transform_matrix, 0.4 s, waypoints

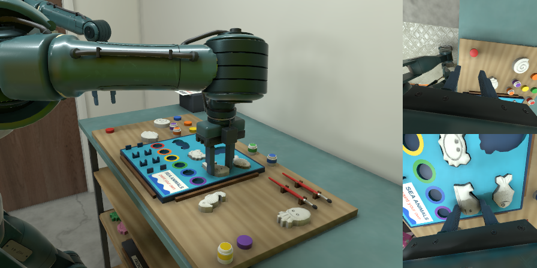R 474 -182 48, 0 0 -100, 100 -7 0, 44. L 356 249 135, 0 0 -100, 98 -21 0, 41. Base. Camera 3 -742 431, 55 75 -38, 81 -59 1
right matrix: 0.073 0.997 0.000 0.474 0.997 -0.073 -0.004 -0.182 -0.004 0.000 -1.000 0.048; gripper: 0.044
left matrix: 0.213 0.977 0.002 0.356 0.977 -0.213 0.002 0.249 0.003 0.002 -1.000 0.135; gripper: 0.041
base: 0.000 0.000 0.000

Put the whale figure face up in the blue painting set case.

right matrix: 0.073 0.997 0.000 0.474 0.997 -0.073 -0.004 -0.182 -0.004 0.001 -1.000 0.044; gripper: 0.054
